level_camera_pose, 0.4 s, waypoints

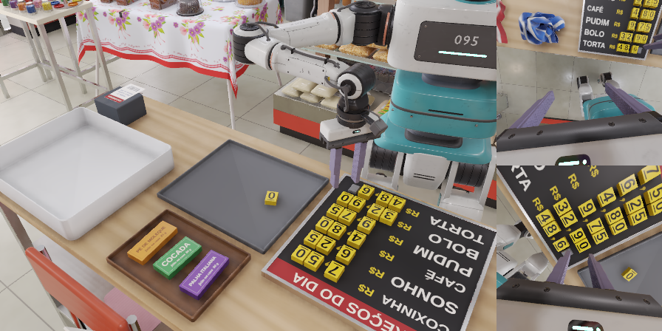R 204 658 781, 1 100 0, -96 1 -29, 44. L 576 415 748, 0 100 0, -93 0 36, 128. Base. Camera 1573, -3 61 79, 100 5 0
R551664445501600500404501471044 L644604437500600500407500536128 B500500500

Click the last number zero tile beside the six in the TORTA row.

R537664445500600500406500534044
